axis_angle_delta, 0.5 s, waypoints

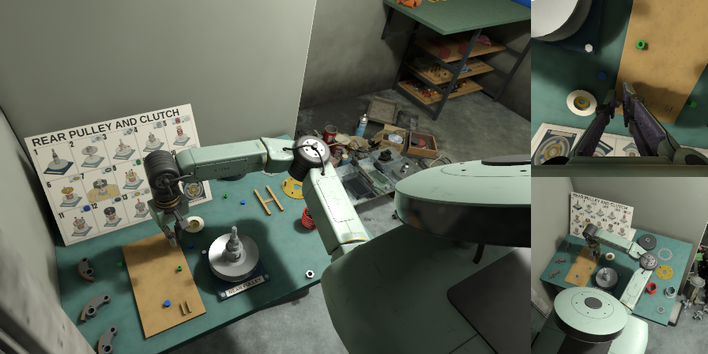R 632 287 898, 0 0 -100, -20 98 0, 10. Base. Camera 51 379 1699, 60 -37 -71, -46 -88 7

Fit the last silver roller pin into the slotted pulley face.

position: -2.1 -3.9 2.6; rotation: -0.01 0.00 -1.00 51.1; gripper: 0.9
base: 0.0 0.0 0.0
